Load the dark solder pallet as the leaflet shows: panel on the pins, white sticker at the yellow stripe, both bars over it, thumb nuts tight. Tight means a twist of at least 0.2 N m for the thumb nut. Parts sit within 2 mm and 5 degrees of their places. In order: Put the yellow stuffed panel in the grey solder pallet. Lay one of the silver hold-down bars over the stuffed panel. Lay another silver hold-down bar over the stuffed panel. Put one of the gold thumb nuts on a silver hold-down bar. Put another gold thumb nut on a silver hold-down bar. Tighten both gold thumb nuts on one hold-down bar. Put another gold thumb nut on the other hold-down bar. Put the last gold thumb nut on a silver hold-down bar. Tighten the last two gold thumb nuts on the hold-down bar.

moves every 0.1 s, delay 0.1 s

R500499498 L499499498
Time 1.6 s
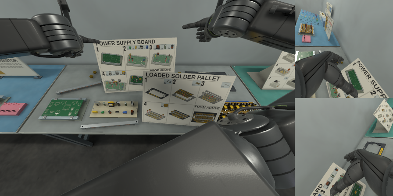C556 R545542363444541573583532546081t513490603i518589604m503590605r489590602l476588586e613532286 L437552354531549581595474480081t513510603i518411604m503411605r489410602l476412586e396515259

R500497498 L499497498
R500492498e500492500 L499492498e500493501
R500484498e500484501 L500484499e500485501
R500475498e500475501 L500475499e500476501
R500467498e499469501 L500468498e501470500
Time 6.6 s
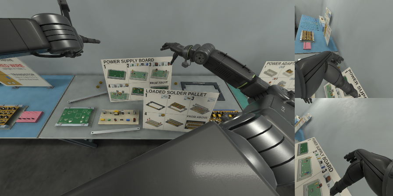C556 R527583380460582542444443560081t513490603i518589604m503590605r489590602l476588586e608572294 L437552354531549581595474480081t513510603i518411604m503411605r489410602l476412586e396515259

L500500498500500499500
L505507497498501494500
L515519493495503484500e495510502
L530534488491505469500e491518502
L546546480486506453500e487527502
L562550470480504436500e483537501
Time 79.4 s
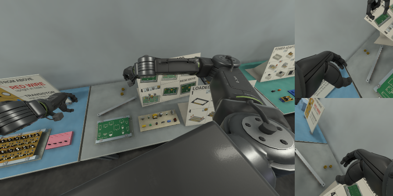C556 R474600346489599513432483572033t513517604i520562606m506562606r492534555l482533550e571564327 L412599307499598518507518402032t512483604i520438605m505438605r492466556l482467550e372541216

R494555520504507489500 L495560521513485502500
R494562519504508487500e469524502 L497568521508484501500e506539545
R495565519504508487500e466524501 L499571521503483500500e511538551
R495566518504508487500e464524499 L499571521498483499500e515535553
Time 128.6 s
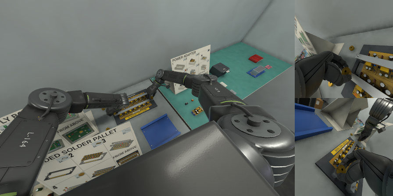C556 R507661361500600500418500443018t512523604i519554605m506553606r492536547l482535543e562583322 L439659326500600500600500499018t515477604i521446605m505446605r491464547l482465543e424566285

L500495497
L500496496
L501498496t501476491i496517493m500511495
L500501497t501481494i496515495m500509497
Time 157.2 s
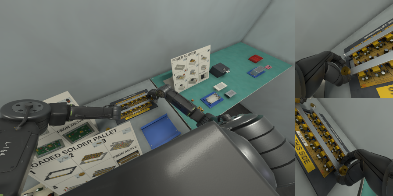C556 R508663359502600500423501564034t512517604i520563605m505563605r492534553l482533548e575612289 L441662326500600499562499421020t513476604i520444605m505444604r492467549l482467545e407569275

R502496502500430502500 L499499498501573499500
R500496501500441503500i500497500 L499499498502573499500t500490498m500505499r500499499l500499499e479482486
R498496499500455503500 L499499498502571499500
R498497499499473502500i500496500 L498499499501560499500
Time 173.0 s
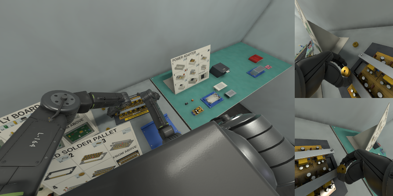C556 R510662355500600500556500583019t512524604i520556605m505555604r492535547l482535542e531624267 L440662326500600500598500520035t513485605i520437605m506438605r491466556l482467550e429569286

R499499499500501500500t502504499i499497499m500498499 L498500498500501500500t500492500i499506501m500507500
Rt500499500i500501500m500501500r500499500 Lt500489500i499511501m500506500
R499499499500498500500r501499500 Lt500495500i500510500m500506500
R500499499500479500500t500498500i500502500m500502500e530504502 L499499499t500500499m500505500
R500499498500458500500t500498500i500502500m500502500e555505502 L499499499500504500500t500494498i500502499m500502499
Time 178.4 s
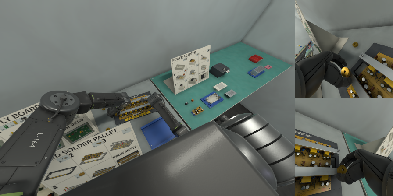C556 R512663352499600500532500595020t513522604i520554605m505554605r492535548l482534543e548625267 L440662326500600500598500519034t513484604i520437606m506438605r492466555l482467550e429570286

R498499500500517499500t501513497r499501499
hold
R499499499500503499500
hold
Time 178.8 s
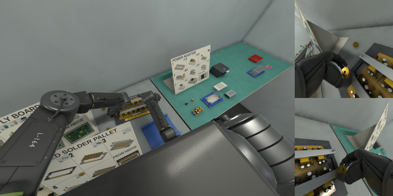C556 R512663353499600500556500583019t512522604i520554605m505555605r491536547l482535543e532625264 L440662326500600500598500519034t513484604i520437606m506438605r492466555l482467550e429569286

Rt503511497i499495499
Rt502508498i499497499m500496498 Li499503499m500501500
R499498499t501503499i500499499m500498499 Lt500494501i499507500m500507500
R499497499500501500500t500499500i500500499m500499500 L501499499t500489501i500506500m500511500
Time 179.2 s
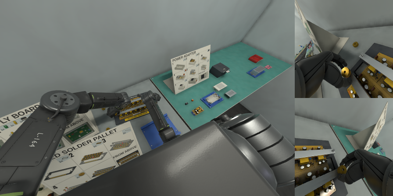C556 R511663353500600500556500583020t512522604i520554605m505555605r491536547l482535543e531625264 L440662326500600500598500519034t513484604i520438606m506438605r492466555l482467550e429569286

Ri500501500m500501500 L501499499500501500500t500490500i500505500m500505500
Rt500499500i500502500m500501500 Lt500500499i500506500m500505500
R500498499500485500500t500498500m500502500e521503501 Lt500496498i500503499m500503498
R500499499500464500500t500496500i500504500m500503500e546505501 Lt500490497i499504498m499506497r500500498l500500498
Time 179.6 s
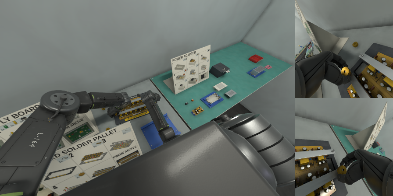C556 R511662353500600500557500582023t511521604i520556605m505557606r491536547l482535543e531625264 L440662326500600500598500519022t513479605i520444606m506444606r492466555l482467550e429569286

R501499499501444500500t501495500i500505500m500506499r500500503l500500502e576502508 L500499499501515500500t501485496i499504498m499506497e492498498
R502500497500433500500m501504499r500499503l500499503e592494517 L501499499501536500500t501486497m500505498r500500497l501500498
R502499496500429500500t501498500i500503501r500498506l500498505 L501499498500556500500t500490498i500502500m500503499l501500498e469490492
R501499495500427501500r500499503 L501499498500567500500t500489497i500503499m500505498r500500498e455497483
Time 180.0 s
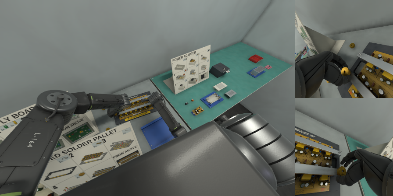C556 R511662353501600500515500599033t512516604i520561605m505562605r491535549l482534545e549626266 L440662326500600500600500506020t513478604i519446605m505445605r492466553l482467548e427569285

R501499496499427501500r500500503l500500502 L501499497500571500500t500488497i500505499m500506498r500500498l500500498e445509473
R501499498499427501500r500500502l501500501 L500499497501572499500r500500498l500500498e440511465
R503499499499428501500l501500501 L500499497501572499500r499500498e440512459
R504498501499428502500r500500502l501500501 L500499497501573499500r499500498l500500498e443511455
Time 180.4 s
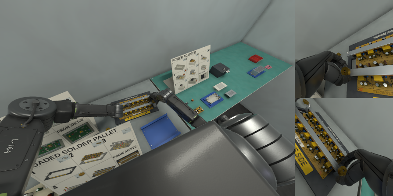C556 R511663352502600500434501575034t512516604i520563606m506563605r491534554l482533548e574617278 L440663326500600499573499432020t514477604i520445605m505445605r492466550l482467545e412569279

R505498502499428502500l500500501 L499499497501573500500m500507497r500500498l500499498e451508457
R504497502499429502500r500500501l500500501e488476548 L499499498502573500500
R502496501500438503500 L498498498502573499500
R499496499500451503500i500497499 L498498498501573499500t499488497r500499499l500499499
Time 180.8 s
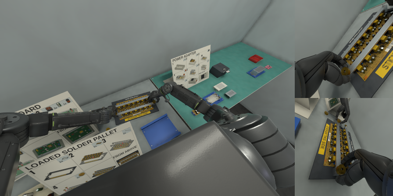C556 R512663353502600500400502509036t512516604i520565606m506563605r491534555l482533550e581606294 L441663326499600499505499400020t513477604i520446605m506445605r492466548l482466543e397571267

R498496499500468502500 L498498499501563499500
R499497499500482501500 L498498499500550499500
L498498500500532499500
R500499499 Lr499499499
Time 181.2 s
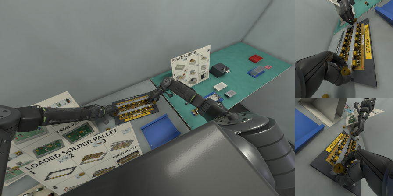C556 R511662353500600501403500475034t512516604i520562605m506563605r491534555l482533550e575603302 L440663325500600500447500415020t513477604i520446605m506445605r492465547l482465543e396563269

hold
hold
hold
hold
R501499494 L500499499500501500500t500492498i499503499m500504499
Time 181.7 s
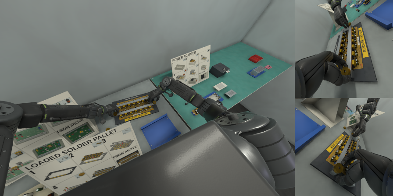C556 R511662353500600500404500472034t512516604i520562605m506563605r491534555l482533550e574603302 L440663326500600500435500424020t513477604i520445605m506445605r491464547l482465543e398561271

R503499489t500502500i500498500m500498500 Lt500498500i500501500m500501500
R503499489500501500500t500508500i500493500m500492500 Lt500501500i500499500m500499500
R502500492t500507500i500494500m500494500 L500499499500497500500t500501500i500499500m500499500
Ri500499500m500499500 L500499499500479500500t500502500i500498500m500498500
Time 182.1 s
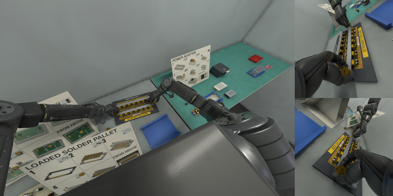C556 R512662350500600500404500473026t512520604i520558605m506558605r491534555l482533550e576604301 L440663326500600500435500424023t513479605i521444606m506443605r491464547l482465543e398560271

Rt501508498i500498499m500499499r500500498l500500498 L500500498500458500500t500502500i500497500m500498500e485523480
Rt501509498m500498499l501500498 L500500497500440500500t499505500i500494500m500495500r500500501l500500501
R500499498500504500500t501507498m500498499r500500498 L499499497500431500500r500501505l500502504e494540480
R500499498500522500500t501508498r500500498l501501498 L498498497501427501500t500503500r500501504l500501503
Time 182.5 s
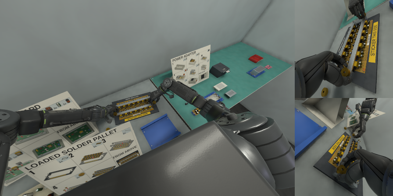C556 R512662350500600500404500473022t512522604i520556604m506556604r491534554l482533548e576604300 L440663326500600499462500407028t513482605i521441605m506441605r491464547l482465543e395565267

R500499498500542499500t502509498i499498500m500498500r500500498 L499498497501426501500l501502503e519537502
R501499498500559500500i499497500r500500498l500500498 L501499497501426501500r501502503l501501504
R500499497500568500500t503511498i499495499m499495499r500500498l500500498 L501500497500426501500e539527521
R500499497501571501500i500494499r500500498e506524453 L503501498500427501500r500501502e549504537
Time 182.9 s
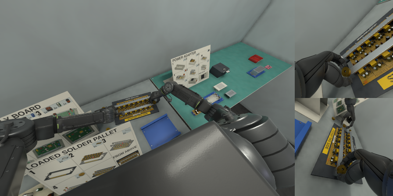C556 R513662350502600500401502515021t511523604i520557605m506557605r492534551l482533546e581605295 L440662326501600500547499412034t513484605i520437605m506438605r492467552l482468548e398577265

R498499497501572502500i499493499m500494498r500500498l500500498 L502501498499427501500r500500501e561478552
R498498497502572502500r500501498l500501498 L501498500500427502500e569466555
R499498498502573501500t504510497r500501498 L499496501500428503500r500499501e569467546
R499498498502574500500 L498495502501439503500l500500501e556478530
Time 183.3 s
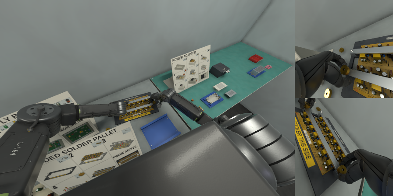C556 R512662350501600499430501572020t510523604i520556605m505556605r492534549l482534544e580613281 L441664325502600499592498460034t513484605i520437605m506438605r492467554l482468549e413575277

R499499498501574499500 L498495501501454502500e540488518
R499499498501574499500 L498496501501472501500t500499500r500500501e524494509
R498498499501572499500r500501499l500501499e406514478
R498498501501560499500e409505484
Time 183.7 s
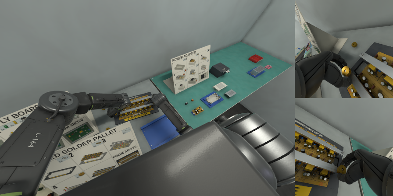C556 R512662350499600499509501600020t512523604i520556605m505556604r492535548l482535543e559624267 L440662326500600500599500517034t512484605i520437605m506438605r492467555l482468550e427570285

R498498502501545499500e420498489
R498498501501527499500 L500499499
R498498500500514499500
hold
